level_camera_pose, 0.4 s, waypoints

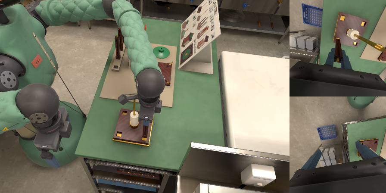R -217 622 289, 0 100 0, 7 0 100, 110. L 38 717 438, 0 100 1, 15 -1 99, 20. Base. Camera 896, 3 80 61, 100 -4 0
R446655322500600500507500600110 L510679360500600501515499599020 B500500500

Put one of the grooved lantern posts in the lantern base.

L510682359500600501515499599000 B500499499
